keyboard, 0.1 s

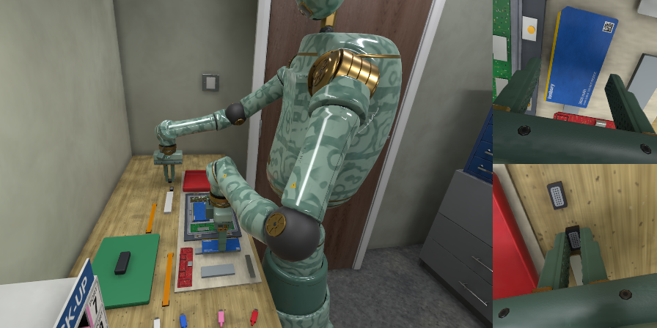R -295 515 982, 1 100 0, -98 1 -20, 13. L -43 503 605, 0 100 0, 17 0 -99, 68. Base. Camera 549, 3 40 92, 100 -6 0

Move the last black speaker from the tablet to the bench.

R> x6
